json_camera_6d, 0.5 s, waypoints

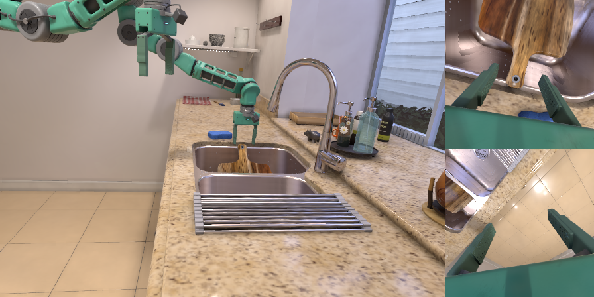R -168 -201 778, -6 95 30, -39 25 -89, 104. L 98 -30 1401, -7 95 30, -98 -1 -19, 78. Base. Camera 610, 6 -95 -30
{"right": {"position": [-0.168, -0.201, 0.778], "rotation": [0.920, 0.172, -0.352, -0.387, 0.253, -0.887], "gripper": 0.104}, "left": {"position": [0.098, -0.030, 1.401], "rotation": [0.181, 0.306, -0.935, -0.981, -0.011, -0.193], "gripper": 0.078}, "base": [0.000, 0.000, 0.000]}

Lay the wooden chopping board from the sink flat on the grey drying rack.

{"right": {"position": [-0.168, -0.201, 0.778], "rotation": [0.920, 0.174, -0.352, -0.387, 0.254, -0.887], "gripper": 0.104}, "left": {"position": [0.101, -0.022, 1.406], "rotation": [0.112, 0.303, -0.946, -0.992, -0.028, -0.126], "gripper": 0.078}, "base": [0.000, 0.000, 0.000]}
